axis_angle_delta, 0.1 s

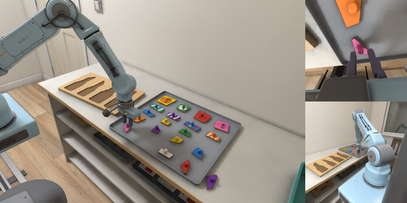R 473 -327 44, -1 0 -100, 6 -100 0, 26. Base. Camera -9 -882 637, 64 53 -55, 66 -75 4

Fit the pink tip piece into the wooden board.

position: -0.1 -0.2 -1.1; rotation: -0.68 -0.32 -0.65 0.1; gripper: 2.1
